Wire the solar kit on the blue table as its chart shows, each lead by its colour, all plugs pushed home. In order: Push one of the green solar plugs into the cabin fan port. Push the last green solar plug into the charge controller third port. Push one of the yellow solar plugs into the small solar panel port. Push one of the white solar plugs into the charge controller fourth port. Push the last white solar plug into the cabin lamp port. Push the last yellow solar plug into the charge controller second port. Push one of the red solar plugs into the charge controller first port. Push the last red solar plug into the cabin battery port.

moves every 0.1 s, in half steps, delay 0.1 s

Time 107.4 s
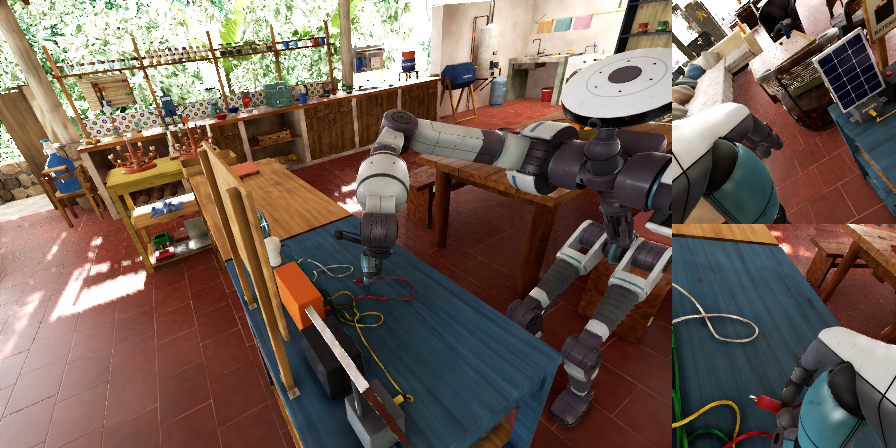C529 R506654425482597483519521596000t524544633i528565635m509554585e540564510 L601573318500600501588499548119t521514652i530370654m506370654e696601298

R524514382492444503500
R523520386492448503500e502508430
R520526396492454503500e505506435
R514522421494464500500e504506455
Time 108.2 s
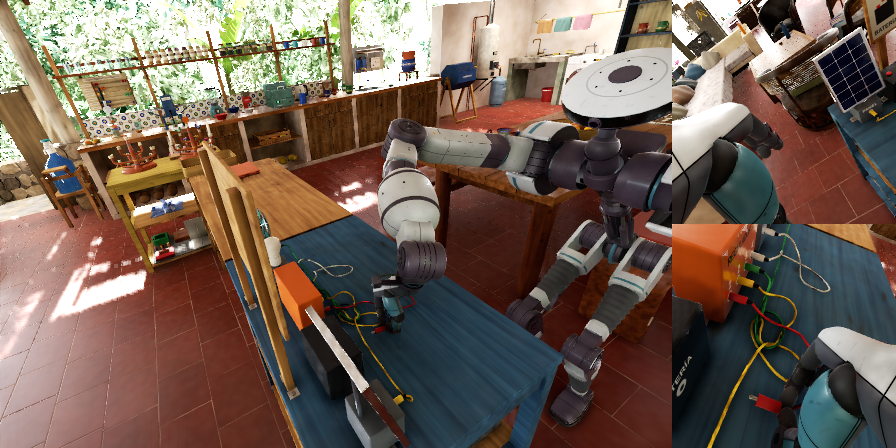C529 R514660393492595470472527592000t524544633i528565635m509554585e541568490 L601573318500600501588500548119t521514652i530370654m506370654e696601298

Rm500500499
R496500500m500500498
R485500493500496500500m500500497
R473500486502492498500
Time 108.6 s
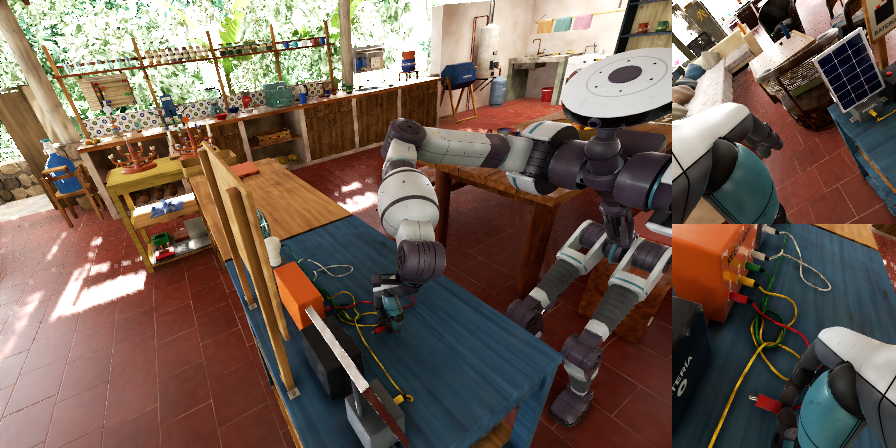C529 R512660393493595470471527592000t524544633i528565635m509555583e541568490 L601573318500600501588500548119t521514652i530370654m506370654e696601298

R456500478504488496500
R445500470503486494500
R452500472501488494500
R462502481502492498500
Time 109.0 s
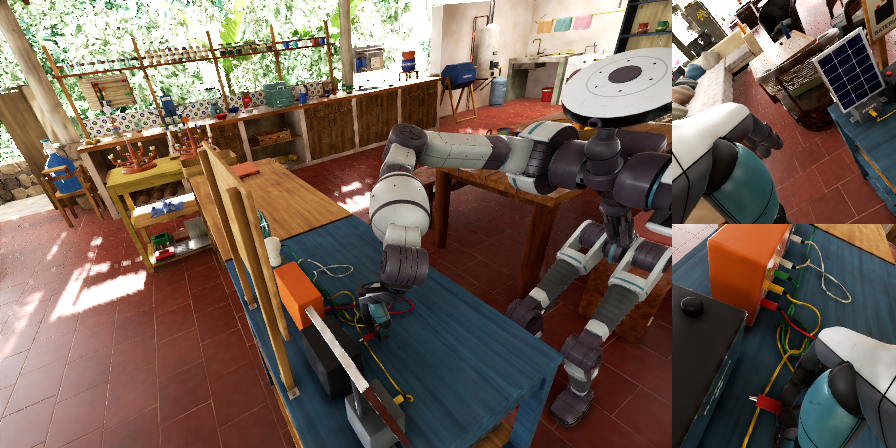C529 R503660388500596472464526590000t524544633i528565635m509554582e541571484 L601573318500600501588500548119t521514652i530370654m506370654e696601298

R481500492500494500500
Rm500500501
hold
R500500500
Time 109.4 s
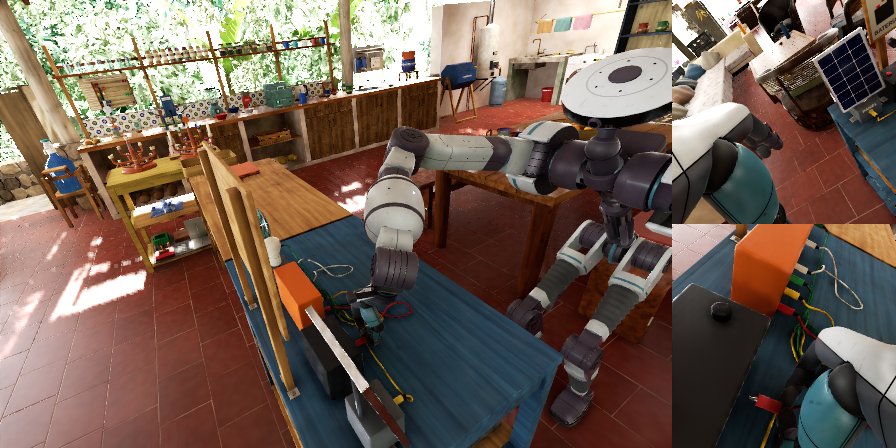C529 R501660386501596472462527589000t524544633i528565635m509554583e542572483 L601573318500600501588500548119t521514652i530370654m506370654e696601298

R498500498m500501499
R492502495
R485502493
R485502491502502500500
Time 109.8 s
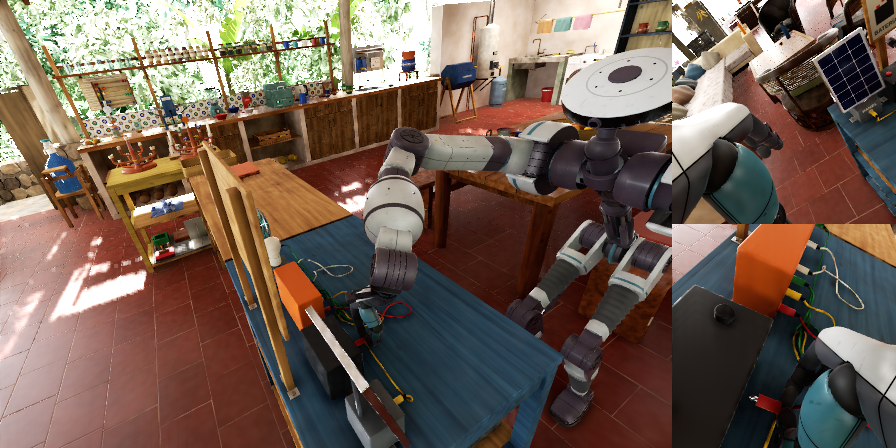C529 R499660386501596472462527589000t524544633i528565635m509555582e542573482 L601573318500600501588500548119t521514652i530370654m506370654e696601298

R485500491
R487500489500500500500
R485498489
R481500488i501495498
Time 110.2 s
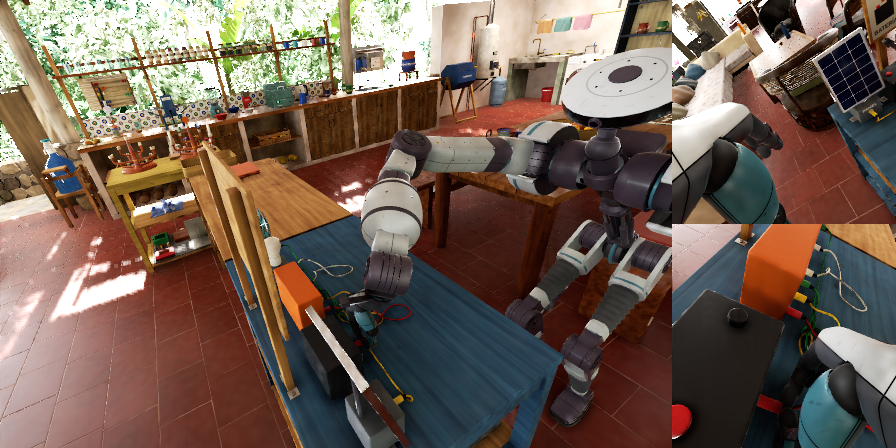C529 R497660384501596472462526589000t522545633i528566636m509555582e542574479 L601573318500600501588500548119t521514652i530370654m506370654e696601298

R479500488t502504498
R481500490t503505498i501494497
hold
Rt503503499i501495498m500499501
